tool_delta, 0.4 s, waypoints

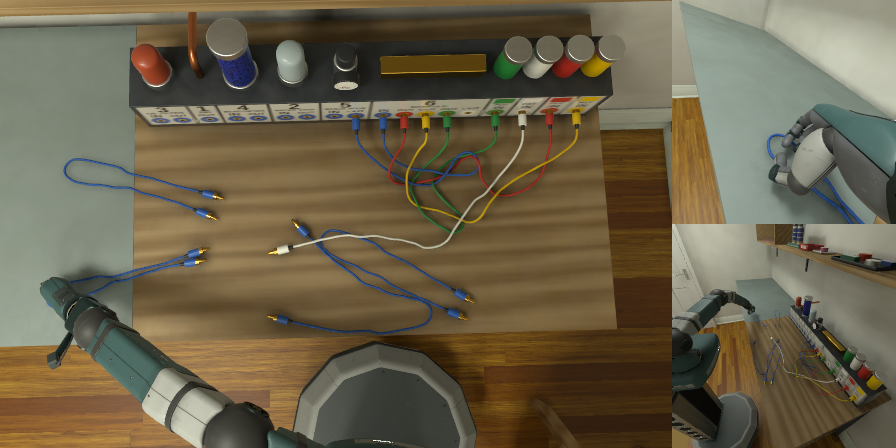R -542 1259 -2, -29 94 -19, -62 -3 78, 4, tips 17 33 106, 18 60 108, 7 43 70. Base. Camera 1276, 1 99 13, 100 -1 0

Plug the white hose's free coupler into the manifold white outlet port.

R518502449500500500513t499491501i499509500m500501504 B500500500
